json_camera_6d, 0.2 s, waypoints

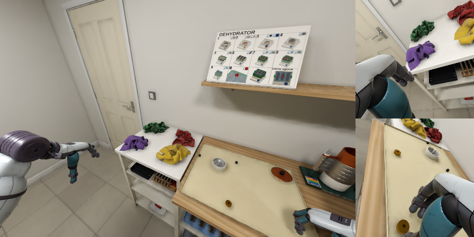R 518 458 456, 2 90 44, -51 -37 78, 40, tips 21 28 153, 34 88 155, 9 88 154. L -444 227 572, 0 88 47, -7 47 -88, 119, tips 21 14 152, 30 -130 154, 6 -130 154. Base. Camera 680, 0 -88 -47
{"right": {"position": [0.518, 0.458, 0.456], "rotation": [-0.860, 0.236, -0.453, -0.510, -0.370, 0.776], "gripper": 0.040, "thumb": [0.021, 0.028, 0.153], "index": [0.034, 0.088, 0.155], "middle": [0.009, 0.088, 0.154]}, "left": {"position": [-0.444, 0.227, 0.572], "rotation": [0.997, 0.037, -0.061, -0.071, 0.467, -0.881], "gripper": 0.119, "thumb": [0.021, 0.014, 0.152], "index": [0.030, -0.130, 0.154], "middle": [0.006, -0.130, 0.154]}, "base": [0.000, 0.000, 0.000]}

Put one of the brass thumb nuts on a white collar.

{"right": {"position": [0.512, 0.480, 0.464], "rotation": [-0.847, 0.245, -0.472, -0.532, -0.366, 0.764], "gripper": 0.040, "thumb": [0.021, 0.028, 0.153], "index": [0.034, 0.087, 0.154], "middle": [0.009, 0.088, 0.154]}, "left": {"position": [-0.444, 0.227, 0.572], "rotation": [0.997, 0.040, -0.064, -0.076, 0.468, -0.880], "gripper": 0.119, "thumb": [0.021, 0.014, 0.152], "index": [0.030, -0.130, 0.154], "middle": [0.006, -0.130, 0.154]}, "base": [-0.001, 0.000, 0.000]}
